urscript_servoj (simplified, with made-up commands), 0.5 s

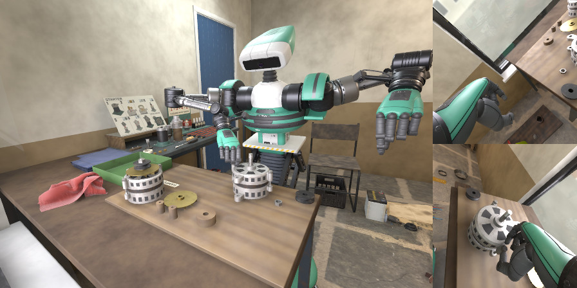R joints 106 46 -103 130 64 -52 44, 398 -6 97, 0 -1 -100, 65 76 0, 9, tips 18 30 107, 18 64 108, 6 44 74, -10 41 66, -21 39 60. L joints 63 116 -47 123 108 -53 0, 400 416 221, 0 1 -100, -98 21 0, 19, tips 15 -23 124, 15 -71 125, 6 -44 74, -10 -40 66, -21 -39 60. Torso joints 227. Base. Camera 1018 360 371, -79 -56 -25, -57 82 -5
right: servoj([1.8444, 0.8097, -1.7982, 2.2684, 1.1148, -0.9030, 0.7664])
right: rq_move(232)
right: set_thumb([0.018, 0.030, 0.107])
right: set_index([0.018, 0.064, 0.108])
right: set_middle([0.006, 0.044, 0.074])
right: set_ring([-0.010, 0.041, 0.066])
right: set_little([-0.021, 0.039, 0.060])
left: servoj([1.0916, 2.0326, -0.8160, 2.1397, 1.8802, -0.9326, 0.0034])
left: rq_move(205)
left: set_thumb([0.015, -0.023, 0.124])
left: set_index([0.015, -0.071, 0.125])
left: set_middle([0.006, -0.044, 0.074])
left: set_ring([-0.010, -0.040, 0.066])
left: set_little([-0.021, -0.039, 0.060])
set_torso([0.227])
set_base([0.000, 0.000, 0.0000])

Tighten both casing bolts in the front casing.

right: rq_move(251)
right: set_thumb([0.017, 0.033, 0.107])
right: set_index([0.018, 0.055, 0.108])
right: set_middle([0.007, 0.043, 0.074])
left: rq_move(204)
left: set_ring([-0.010, -0.040, 0.065])
set_base([0.000, 0.000, -0.0003])
